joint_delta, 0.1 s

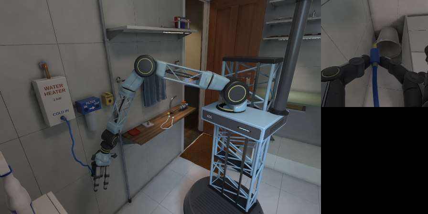R joints 39 68 8 87 117 3 112, 784 -428 720, 46 -13 -88, -2 99 -15, 11, tips 0 -18 175, 30 102 173, 0 16 178, -30 104 172. Torso joints 566. Base. Camera 914 478 1467, -55 -75 -36, -80 60 -4

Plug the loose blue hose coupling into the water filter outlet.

R457431455574470471471489t500518492i500498501m500471486r500498501 B500500500
